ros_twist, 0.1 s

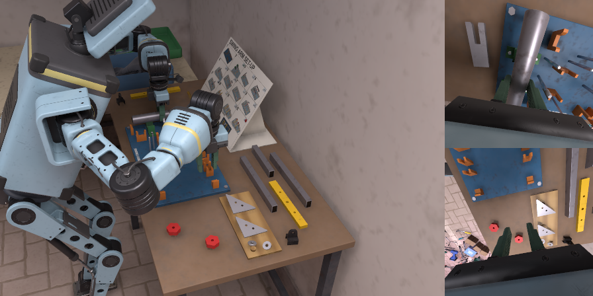R 404 -378 185, 0 0 -100, 100 3 0, 33. L 368 101 76, -1 0 -100, 1 -100 0, 33. Base. Camera 92 -1390 1036, 27 76 -60, 95 -32 2

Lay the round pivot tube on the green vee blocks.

right_twist: {linear: {x: 0.000, y: 0.000, z: 0.000}, angular: {x: 0.00, y: 0.00, z: 0.00}}
right_gripper: {position: 0.033}
left_twist: {linear: {x: 0.000, y: 0.002, z: -0.022}, angular: {x: 0.00, y: 0.00, z: 0.00}}
left_gripper: {position: 0.000}
cmd_vel: {linear: {x: 0.000, y: 0.000}, angular: {z: 0.00}}
